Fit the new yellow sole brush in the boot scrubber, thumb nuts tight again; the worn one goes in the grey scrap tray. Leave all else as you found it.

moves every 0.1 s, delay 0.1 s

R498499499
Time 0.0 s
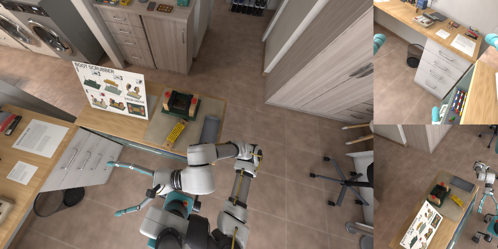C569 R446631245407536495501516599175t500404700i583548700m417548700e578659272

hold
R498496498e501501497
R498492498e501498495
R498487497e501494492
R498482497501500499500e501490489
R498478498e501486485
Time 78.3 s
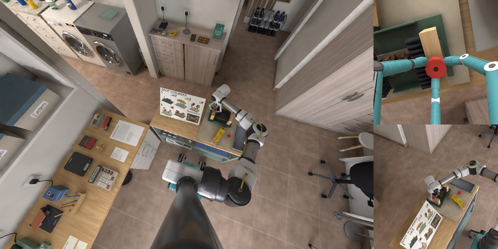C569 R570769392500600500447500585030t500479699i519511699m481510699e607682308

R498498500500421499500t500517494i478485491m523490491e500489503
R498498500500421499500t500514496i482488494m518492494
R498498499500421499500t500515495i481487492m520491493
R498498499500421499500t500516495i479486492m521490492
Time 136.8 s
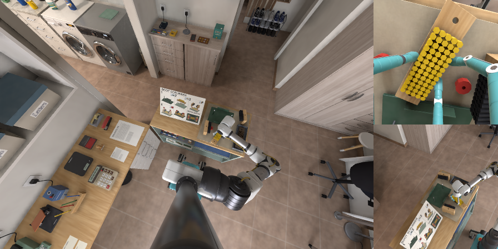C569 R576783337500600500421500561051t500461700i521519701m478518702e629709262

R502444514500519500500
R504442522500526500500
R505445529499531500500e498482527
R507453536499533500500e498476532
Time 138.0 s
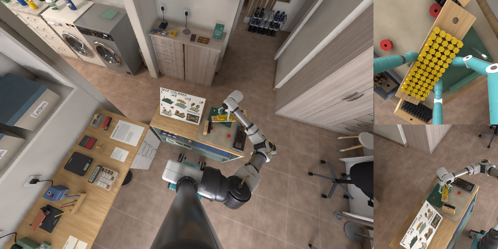C569 R585755370500600499501501600051t500462700i521519701m478518702e622697287

R512502553501527499500
R509508540501520499500
R506513526501514499500
R503512513501508499500
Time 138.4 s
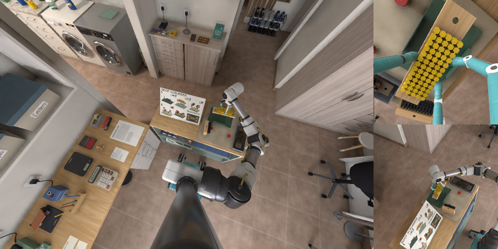C569 R589756385500600499529501596051t500462700i521519701m478518702e613695297

hold
R499502501501502500500
hold
hold
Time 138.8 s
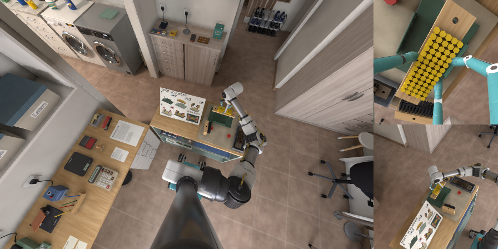C569 R590759388501600499533500594051t500462700i521519701m478518702e610696299

hold
R499501499502500498500
R498503499504499496500
R498506498
R498506498
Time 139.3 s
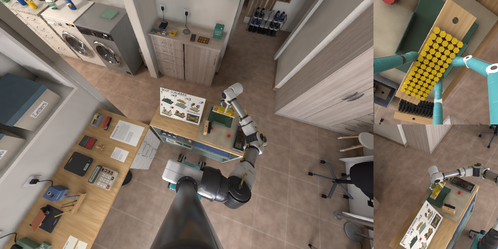C569 R590760388502600501534498594051t500462700i521519701m478518702e611697298

R499508498
R499508499
R499506499
hold
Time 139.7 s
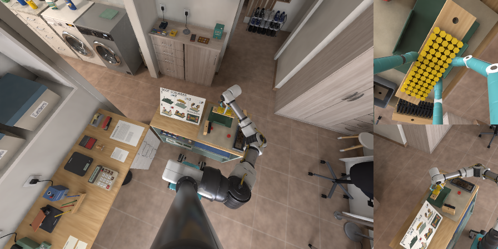C569 R590762388504600503533496594051t500462700i521519701m478518702e611698297

hold
hold
hold
R498510500e499501500
R498522500e497506499
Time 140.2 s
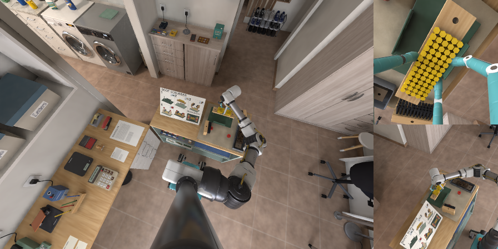C569 R590763388504600503533496594051t500462700i521519701m478518702e611699297

R499534499e495510498
R499538499
R498540500
R498538500
